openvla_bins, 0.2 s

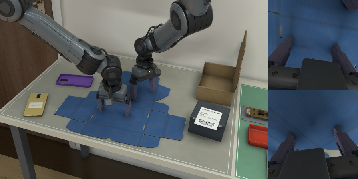R 35 13 1258, -4 87 49, 75 -30 59, 94. L -75 78 1161, 1 72 69, 96 18 -20, 94. Base. Camera 1540, 3 -82 -57

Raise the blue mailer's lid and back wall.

130 131 124 128 128 128 255 127 129 127 129 132 132 255 128 128 128
